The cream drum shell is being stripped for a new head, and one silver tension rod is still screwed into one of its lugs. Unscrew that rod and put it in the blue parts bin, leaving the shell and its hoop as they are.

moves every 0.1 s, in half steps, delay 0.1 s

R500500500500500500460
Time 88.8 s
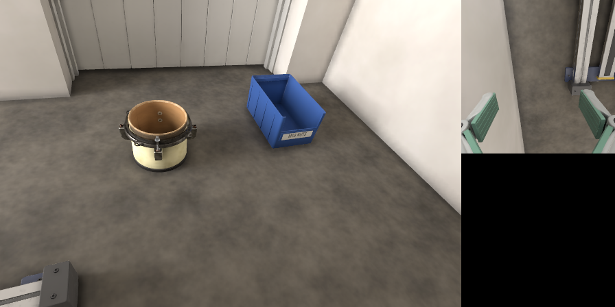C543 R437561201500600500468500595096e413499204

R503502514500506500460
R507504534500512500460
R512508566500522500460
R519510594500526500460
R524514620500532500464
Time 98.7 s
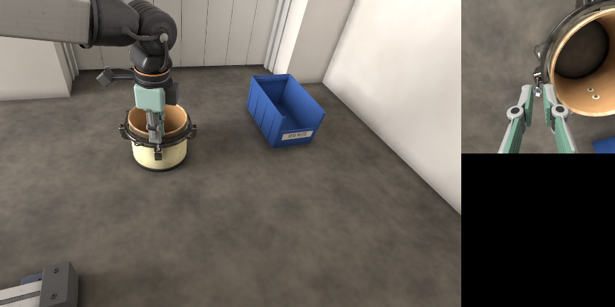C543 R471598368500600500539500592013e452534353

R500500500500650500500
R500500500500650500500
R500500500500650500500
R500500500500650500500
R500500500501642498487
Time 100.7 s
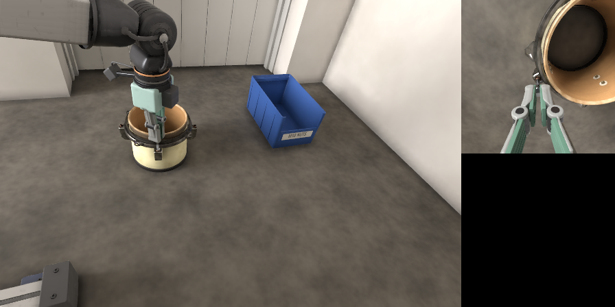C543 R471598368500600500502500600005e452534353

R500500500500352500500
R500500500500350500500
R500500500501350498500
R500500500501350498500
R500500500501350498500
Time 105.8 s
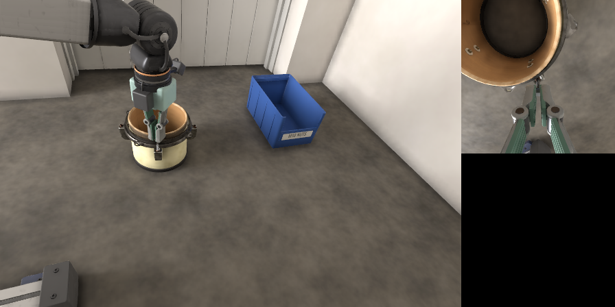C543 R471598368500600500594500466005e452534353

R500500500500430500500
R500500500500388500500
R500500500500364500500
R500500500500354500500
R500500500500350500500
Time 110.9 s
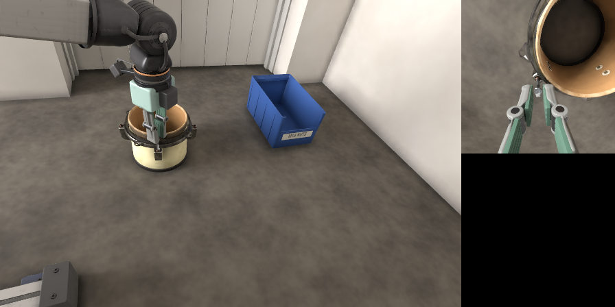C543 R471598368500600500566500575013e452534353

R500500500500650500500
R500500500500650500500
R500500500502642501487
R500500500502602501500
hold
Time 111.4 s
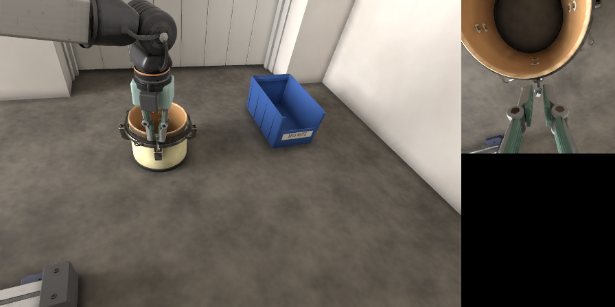C543 R471598368500600500598500480013e452534353

R500500500500520500500
hold
hold
R500500500500492500500
R500500500500452500500
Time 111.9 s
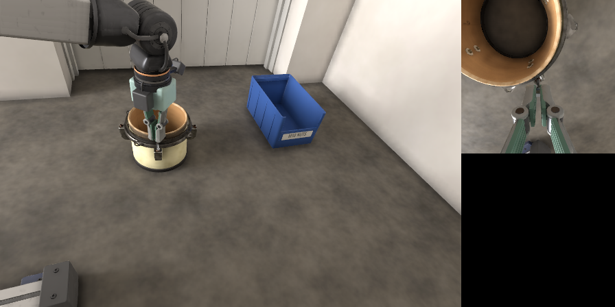C543 R471598368500600500594500466005e452534353

R500500500500408500500
R500500500500372500500
R500500500500358500500
R500500500500352500500
R500500500500352500500
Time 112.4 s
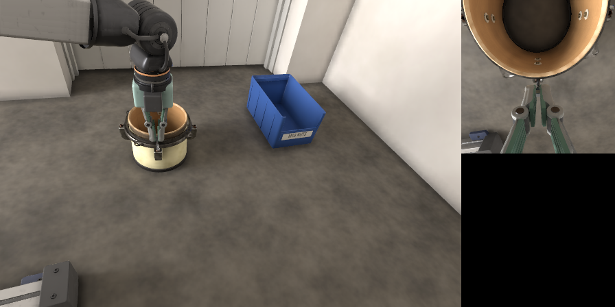C543 R471598368500600500593500537005e453534353

R500500500500350500500
R500500500501350498500
R500500500501350498500
R500500500501350498500
R500500500500350500500
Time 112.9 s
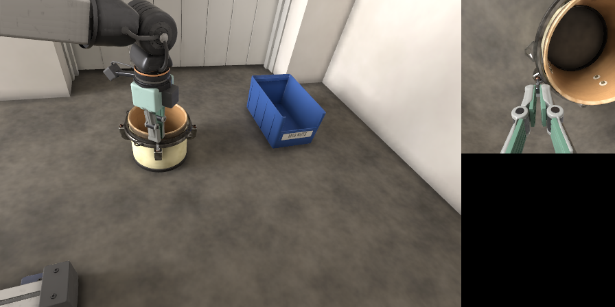C543 R471598368500600500513500599005e452534353

R500500500500350500500
R500500500500352500500
R500500500500352500500
R500500500500350500500
R500500500501350498500
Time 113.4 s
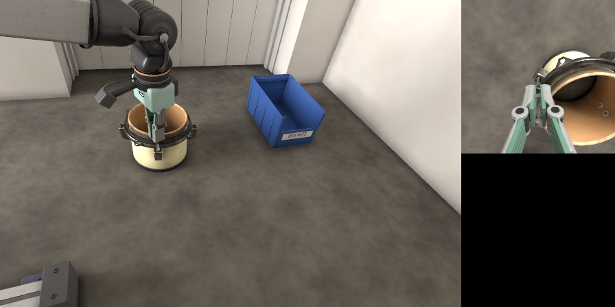C543 R471597368500600500419500559005e453534353

R500500500501350498500
R499500502501350498500
R499498502500350500500
R499498502500350500500
R500498500500350500500
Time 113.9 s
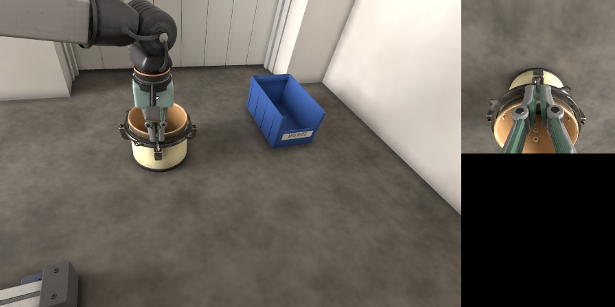C543 R471597368500600500410500457005e452534353

R500496500500358500500
R500496500500398500500
hold
hold
R500498500
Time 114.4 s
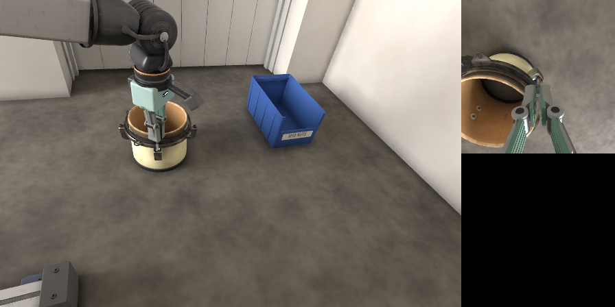C543 R471597368500600500464500407005e452534353

hold
hold
R500498500500500500510
R500498500500500500507
hold
hold
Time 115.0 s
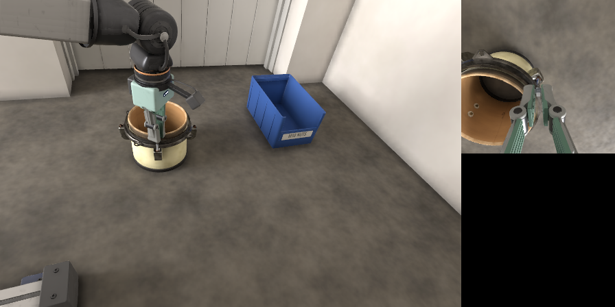C543 R471597368500600500465500406014e452533353

R500500500500526500500
R500500500500570500500
R500500500500612500500
R500502500500636500500
R500502500500646500500
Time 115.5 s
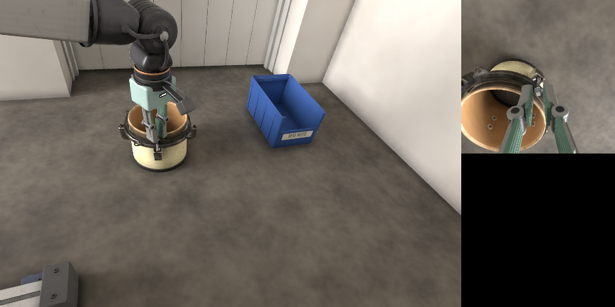C543 R471597368500600500424500435013e452533353

R500502500500648500500
R500500500500650500500
R500500500500650500500
R500500500500650500500
R500500500500650500500
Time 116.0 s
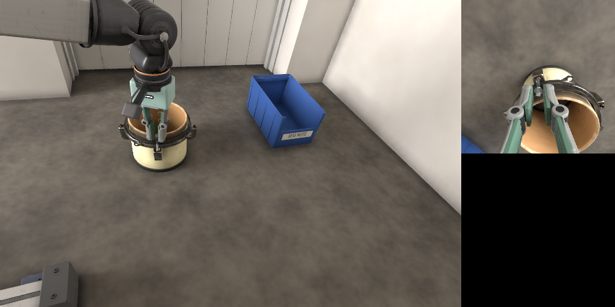C543 R471597368500600500407500536013e452534353

R500500500500650500500
R500500500500650500500
R500500500500650500500
R500500500500650500500
R500500500500648500500
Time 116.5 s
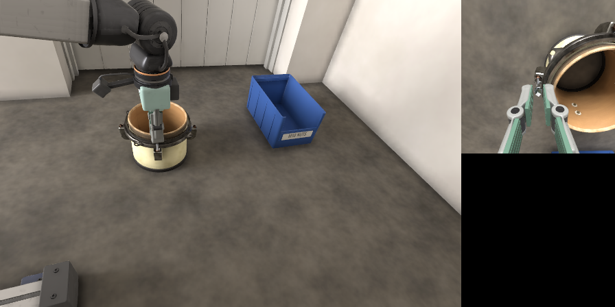C543 R471597368500600500498500600013e452534353

R500500500500648500500
R500500500500650500500
R500500500500650500500
R500500500500650500500
R500500500500650500500
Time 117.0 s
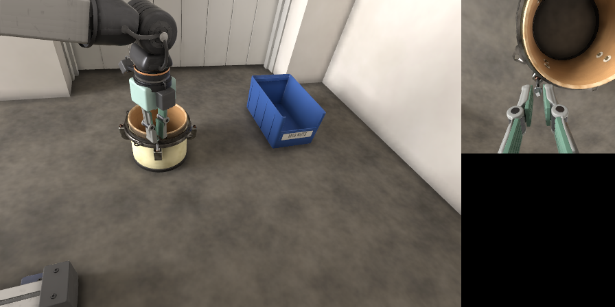C543 R471597368500600500581500559013e452534353

R500500500500650500500
R500500500500650500500
R500500500500624500487
R500500500500578500500
hold
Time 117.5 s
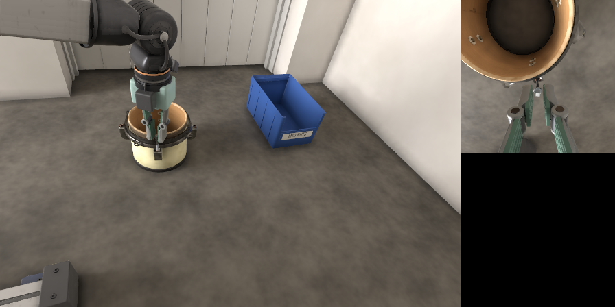C543 R471597368500600500595500470005e452534353

hold
R500500500500478500500
R500500500500430500500
R500500500500386500500
R500500500500362500500
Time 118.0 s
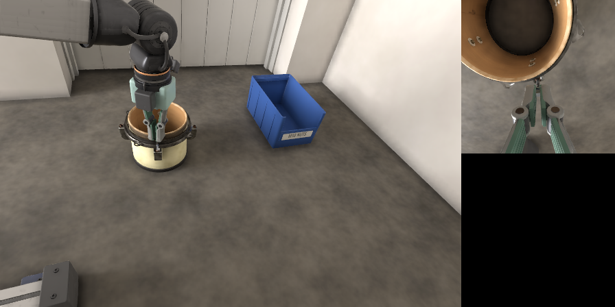C543 R471597368500600500600500496005e452534353

R500500500500354500500
R500500500500352500500
R500500500500350500500
R500500500500350500500
R500500500500350500500
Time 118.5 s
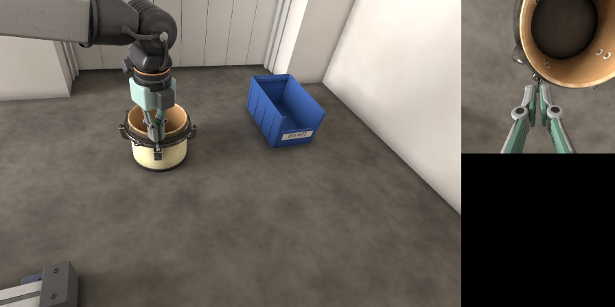C543 R471597368500600500553500585005e452534353

R500500500500352500500
R502500501500352500500
R502500501500350500500
R502500501500350500500
R500500500500350500500
